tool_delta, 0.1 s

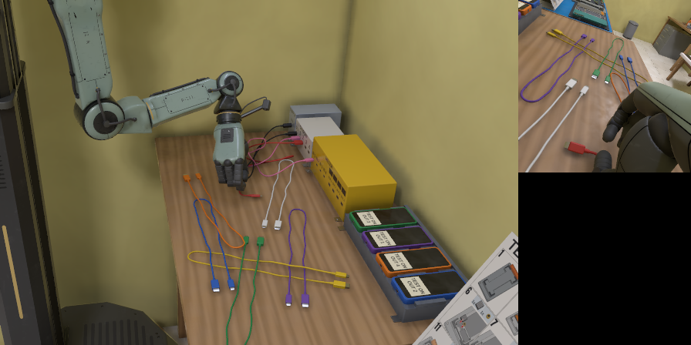R -3 796 1340, 22 97 -1, -15 2 -99, 5, tips 22 38 129, 24 73 131, 8 52 89, -13 48 80. Base. Camera 830, 2 49 87, 100 -5 0

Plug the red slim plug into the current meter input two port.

R502501506498495493498t500500500i500498500m500500499r500500499 B500500500
